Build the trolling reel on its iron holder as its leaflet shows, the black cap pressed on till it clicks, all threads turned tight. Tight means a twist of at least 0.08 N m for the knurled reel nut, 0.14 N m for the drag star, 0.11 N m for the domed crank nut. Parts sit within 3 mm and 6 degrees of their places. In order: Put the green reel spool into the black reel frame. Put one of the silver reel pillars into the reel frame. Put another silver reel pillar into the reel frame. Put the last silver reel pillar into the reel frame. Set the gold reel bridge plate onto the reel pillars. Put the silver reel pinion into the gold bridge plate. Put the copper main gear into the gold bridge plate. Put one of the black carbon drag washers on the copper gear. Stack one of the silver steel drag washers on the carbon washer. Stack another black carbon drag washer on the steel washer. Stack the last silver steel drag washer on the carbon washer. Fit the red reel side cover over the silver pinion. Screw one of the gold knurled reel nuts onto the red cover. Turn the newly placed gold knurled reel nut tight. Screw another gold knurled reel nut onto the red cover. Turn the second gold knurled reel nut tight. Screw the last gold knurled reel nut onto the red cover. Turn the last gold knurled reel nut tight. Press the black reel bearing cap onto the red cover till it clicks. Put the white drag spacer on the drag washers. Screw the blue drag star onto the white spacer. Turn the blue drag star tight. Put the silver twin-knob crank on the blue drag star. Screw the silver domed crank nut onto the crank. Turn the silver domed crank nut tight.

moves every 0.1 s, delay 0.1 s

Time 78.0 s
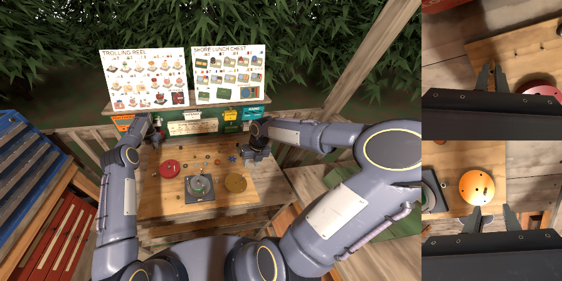C545 R545639344500600500599500513040e572543281 L412665398500600500598500478010e423595320

L515457485
L524465477
L533476469
L537486465
L539489463
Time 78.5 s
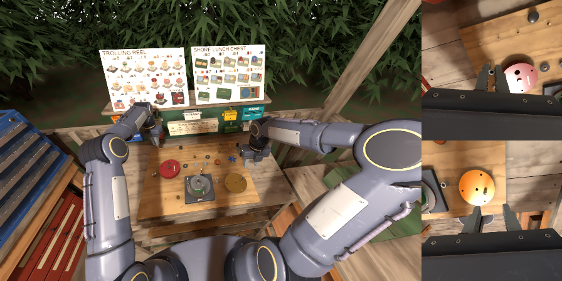C545 R545639344500600500599500513040e572543281 L424648387500600501598501478010e424571309

L539491463
L538491464
L539491463
L539491463
L539491463
